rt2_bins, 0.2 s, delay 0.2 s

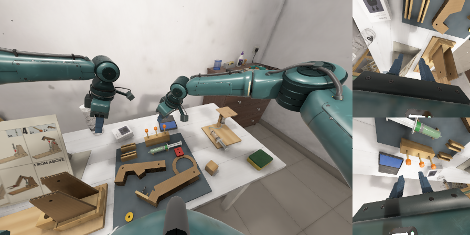R 560 63 167, 31 38 -87, -78 62 0, 38. L 440 282 226, -14 38 -91, -94 -34 0, 42. Base. Head 0 38. Camera 116 0 516, 79 0 -62, 0 -100 0

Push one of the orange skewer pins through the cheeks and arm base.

0 127 128 115 128 128 128 168 128 128 128 128 128 128 158 128 128 128 128 128
